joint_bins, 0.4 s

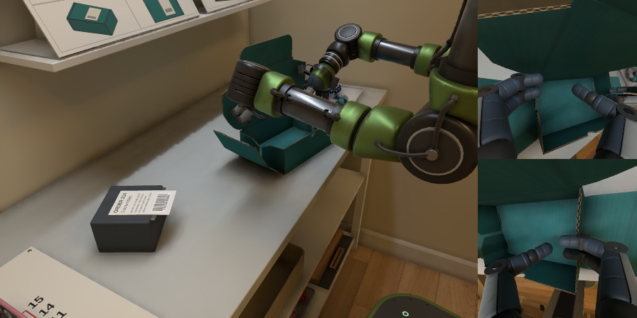R joints 0 3 91 59 -86 86, 519 -84 843, 17 32 -93, 2 -94 -33, 11, tips 0 -15 130, 12 10 128, -12 15 131. L joints 2 -2 101 66 -78 60, 562 87 910, 60 -38 -71, -25 -93 28, 42, tips 0 30 132, 12 -28 133, -12 -30 134. Torso joints 671. Base. Camera -5 747 1289, 59 -62 -51, -74 -67 -4

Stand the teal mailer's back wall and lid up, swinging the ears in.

128 128 128 128 128 128 34 128 128 128 128 130 129 128 128 128 162 136 130 145 92 150 114 128 128 128 128 128 128 128 128 129 128 128 128 128
